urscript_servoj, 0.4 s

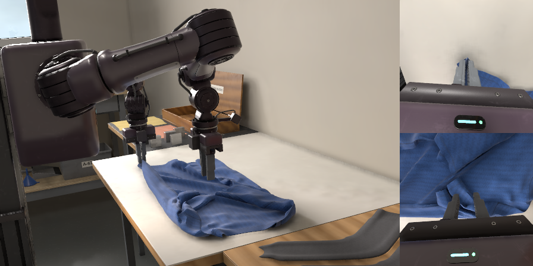R joints 107 23 -111 110 -69 10 -6, 415 -44 917, -1 4 -100, 4 -100 -4, 27. L joints 109 94 -123 113 -78 -7 21, 337 440 851, 0 0 -100, 100 4 0, 5. Torso joints 709. Base. Camera 11 -1168 1307, 32 92 -22, 94 -34 -8
servoj([1.8659, 0.3960, -1.9317, 1.9120, -1.2087, 0.1825, -0.1071]) # right
rq_move(192) # right
servoj([1.8999, 1.6396, -2.1419, 1.9800, -1.3570, -0.1198, 0.3705]) # left
rq_move(244) # left
set_torso([0.709])
set_base([0.000, 0.000, 0.0000])

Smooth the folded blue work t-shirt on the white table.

servoj([1.8362, 0.2682, -1.9302, 1.8173, -1.2273, 0.1792, -0.0747]) # right
servoj([1.9006, 1.6406, -2.1404, 1.9817, -1.3591, -0.1201, 0.3712]) # left
rq_move(239) # left
set_base([0.000, 0.000, 0.0002])
